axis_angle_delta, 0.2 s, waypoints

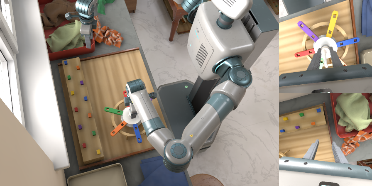R 611 -274 223, 0 0 -100, -36 -93 0, 52. L 491 145 138, 0 0 -100, 13 99 0, 33. Base. Camera 717 677 1465, -20 -42 -89, -95 29 7

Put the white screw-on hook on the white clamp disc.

right position: 0.0 0.0 0.0; rotation: -0.97 0.25 0.07 0.1
left position: 0.0 0.0 -0.6; rotation: 0.00 0.00 -1.00 35.0; gripper: 2.3
base: 0.0 0.0 0.0
